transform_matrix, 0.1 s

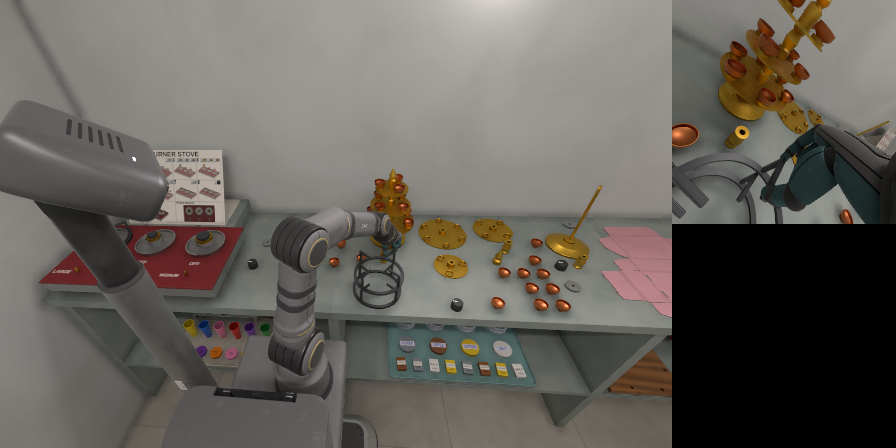R 443 -234 987, 0 0 -100, 76 -64 0, 24, tips 13 14 104, 12 63 105, 6 37 55. Base. Camera -291 -147 1678, 78 10 -61, 9 -99 -4
matrix: 0.645 0.764 -0.003 0.443 0.764 -0.645 0.000 -0.234 -0.002 -0.003 -1.000 0.987; gripper: 0.024; thumb: 0.013 0.014 0.104; index: 0.012 0.063 0.105; middle: 0.006 0.037 0.055
base: 0.000 0.000 0.000

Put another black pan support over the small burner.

matrix: 0.645 0.764 -0.003 0.443 0.764 -0.645 0.000 -0.234 -0.002 -0.002 -1.000 0.998; gripper: 0.009; thumb: 0.017 0.053 0.089; index: 0.019 0.025 0.088; middle: 0.006 0.037 0.054
